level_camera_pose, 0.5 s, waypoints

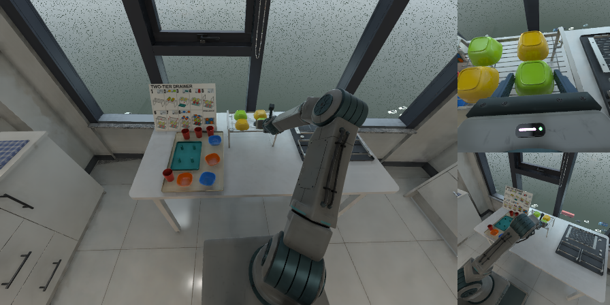R 198 638 787, -3 61 79, 100 1 3, 83. Base. Camera 791, 0 75 66, 100 0 0
R550660447497561579600501503083 B500500500

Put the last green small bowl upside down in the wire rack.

R550658446497561579600501503091
